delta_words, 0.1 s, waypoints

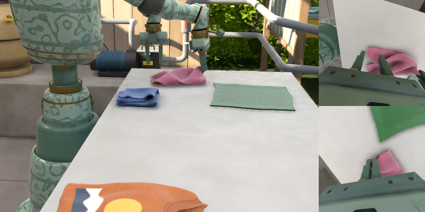R 179 414 1661, 14 99 -4, -28 0 -96, 5. L -20 405 1731, 3 99 -13, 99 -4 -11, 40. Base. Camera 1269, 0 33 94, 100 0 0

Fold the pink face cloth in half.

R right 0 tipaway 0 close 5 L down 31 near 9 tipaway 1
